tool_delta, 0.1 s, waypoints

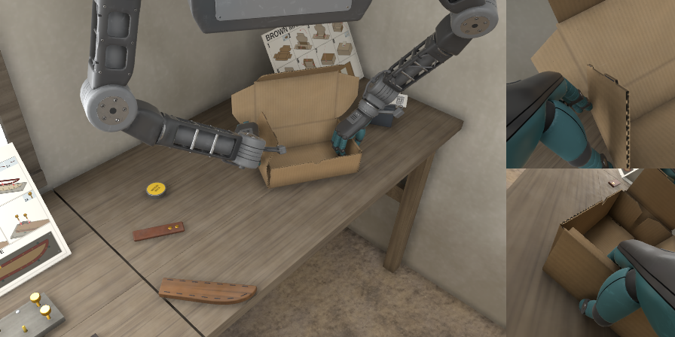R 298 951 1199, 0 100 -1, -90 0 -43, 4, tips 17 40 122, 20 59 124, 4 58 124, -12 56 120. L 15 878 1125, 12 90 41, 17 39 -90, 79, tips 15 -3 126, 20 -94 127, 4 -100 126, -12 -100 121. Base. Camera 966, 1 65 76, 100 -1 0

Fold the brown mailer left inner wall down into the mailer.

R500503506500500502496t500516493i500491497m500497499r500500500 L507499495515504515484t500488500i500504501m500504501r500503500 B500501500
